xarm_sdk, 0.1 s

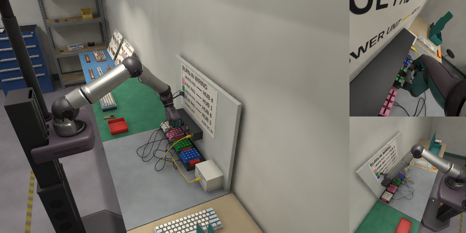R 623 70 964, 6 0 -100, 1 -100 0, 0, tips 17 37 107, 19 50 108, 7 45 63, -10 43 55, -22 42 50. Base. Camera 150 -1076 1838, 31 78 -54, 92 -38 -2
arm.set_servo_cartesian([623.1, 70.3, 963.5, -179.9, -3.6, 0.8])
arm.set_gripper_position(0)
arm.move_thumb(17.2, 36.7, 107.0)
arm.move_index(19.3, 50.3, 108.4)
arm.move_middle(6.9, 45.0, 62.7)
arm.move_ring(-10.0, 43.3, 55.3)
arm.move_little(-21.9, 42.2, 50.4)
base.move(0.0, 0.0, 0.0)

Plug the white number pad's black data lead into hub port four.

arm.set_servo_cartesian([631.4, 70.4, 964.4, -180.0, -3.7, 0.8])
arm.move_thumb(20.4, 56.4, 94.0)
arm.move_index(23.3, 32.2, 93.3)
arm.move_middle(6.9, 45.0, 62.8)
arm.move_ring(-10.2, 43.6, 55.2)
arm.move_little(-21.2, 41.4, 51.0)
base.move(0.1, 0.0, 0.0)
